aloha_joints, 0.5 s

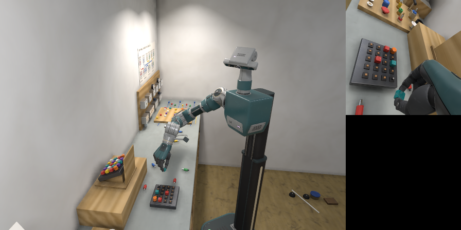R joints 41 39 -52 115 41 -74 27, 510 -47 103, 0 -1 -100, 85 52 0, 5, tips 15 31 124, 16 59 125, 7 45 63, -10 42 56, -22 42 51. Torso joints 778. Base. Camera 907 940 866, -38 -84 -39, -91 42 0
[0.718, 0.678, -0.899, 2.008, 0.708, -1.283, 0.466, 0.05, 0.015, 0.031, 0.124, 0.016, 0.059, 0.125, 0.007, 0.045, 0.063, -0.010, 0.042, 0.056, -0.022, 0.042, 0.051, 0.778, 0.000, 0.000, 0.000]

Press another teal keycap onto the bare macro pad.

[0.865, 0.370, -1.009, 1.660, 0.807, -1.194, 0.176, 0.00, 0.017, 0.047, 0.119, 0.018, 0.044, 0.119, 0.006, 0.044, 0.064, -0.010, 0.042, 0.056, -0.021, 0.041, 0.052, 0.778, 0.000, 0.000, 0.000]
